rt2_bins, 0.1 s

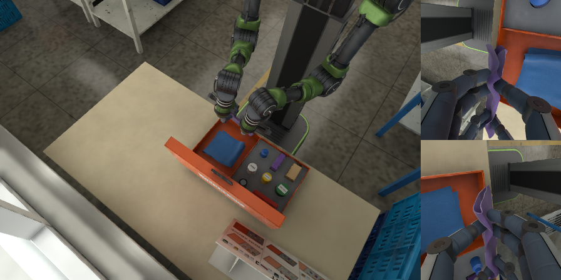R 452 -49 942, -42 5 -90, -91 0 42, 0, tips 0 -11 145, 12 3 146, -12 2 147. L 452 39 943, -42 -17 -89, 91 0 -42, 0, tips 0 9 146, 12 -8 146, -12 -5 148. Base. Camera 1031 268 1964, -37 -27 -89, -61 80 1

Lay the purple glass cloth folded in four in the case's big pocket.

0 134 128 126 128 128 128 255 128 128 128 128 128 128 128 128 128 134 128 126 128 128 128 255 128 128 128 128 128 128 128 128 128 128 128 128
